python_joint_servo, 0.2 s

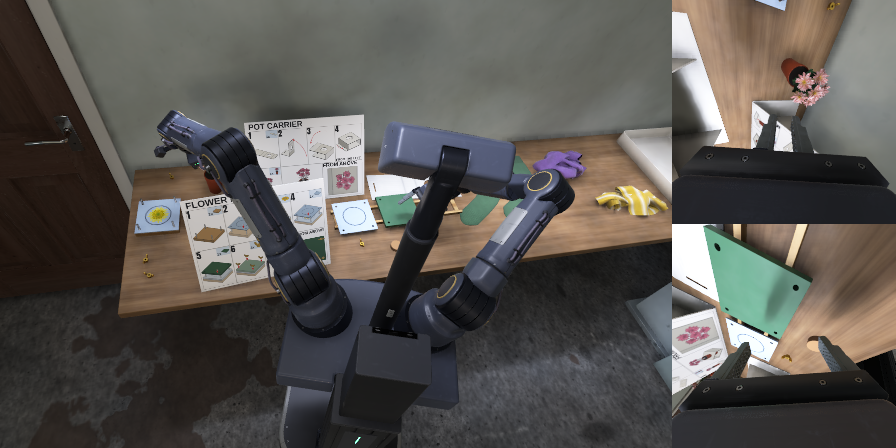R joints 22 50 25 94 -9 44 45, 490 -111 87, -6 54 -84, -68 -64 -36, 98. L joints 35 23 -17 76 21 58 53, 458 566 241, 42 -12 -90, 84 42 34, 20. Torso joints 567. Base. Camera -432 138 1172, 61 0 -79, 12 -99 9
right.servo_j([0.385, 0.869, 0.434, 1.640, -0.153, 0.770, 0.780])
right.gripper.move(0.098)
left.servo_j([0.611, 0.402, -0.292, 1.318, 0.360, 1.011, 0.916])
left.gripper.move(0.020)
torso.move(0.567)
base.move(0.000, 0.000, 0.000)

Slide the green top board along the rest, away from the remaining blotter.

right.servo_j([0.338, 0.904, 0.415, 1.596, -0.119, 0.786, 0.860])
left.servo_j([0.518, 0.340, -0.256, 1.363, 0.252, 1.067, 0.813])
